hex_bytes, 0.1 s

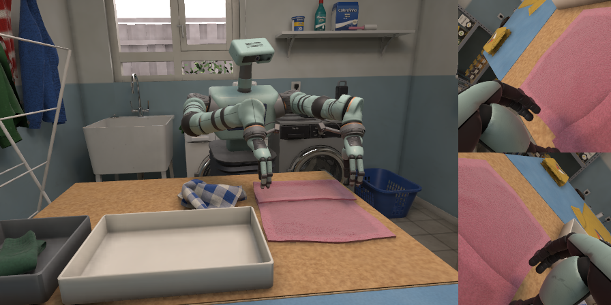R 88 272 732, 0 100 1, 11 0 -99, 48, tips 13 9 104, 18 70 105, 3 70 106. L 325 271 731, 0 100 1, 8 -1 100, 47, tips 13 -9 104, 18 -69 105, 3 -70 105. Base. Camera 1161, -1 25 97, 100 2 0

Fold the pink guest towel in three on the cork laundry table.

7E57F97AA8247F57FF66280080080080080080080080080082A86A7AE7E77FD74F699800800800800800800800800800800800800
